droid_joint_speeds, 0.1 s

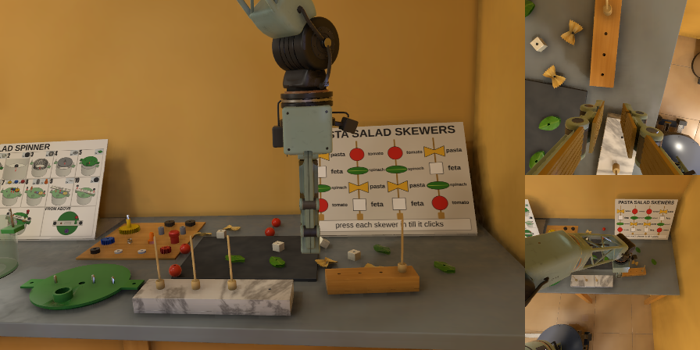R joints -12 39 100 1 42 42, 791 167 120, -2 1 -100, -51 -86 0, 30. Torso joints 155. Base. Camera 405 -496 404, 40 89 -21, 90 -42 -6

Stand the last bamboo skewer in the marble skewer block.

[0.14, 0.18, -0.60, -0.02, 0.44, -0.22, 0.83, 0.000, 0.000, 0.000, 0.00]
